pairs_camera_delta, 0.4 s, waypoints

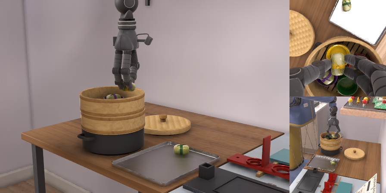R -55 -48 1333, 1 97 22, -35 21 -91, 25, tips 0 -24 176, 15 22 178, -15 24 177. Base. Camera 471, -1 -98 -22

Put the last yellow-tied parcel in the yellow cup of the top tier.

position x=-1 y=+35 z=+7 rotation rx=+0.0 ry=+0.0 rz=+0.1 grip=-15 thumb thumb_x=+0 thumb_y=+6 thumb_z=-2 index index_x=+0 index_y=-5 index_z=-1 middle middle_x=+0 middle_y=-4 middle_z=-1 | base forward=+0 left=+0 turn_left=+0.0
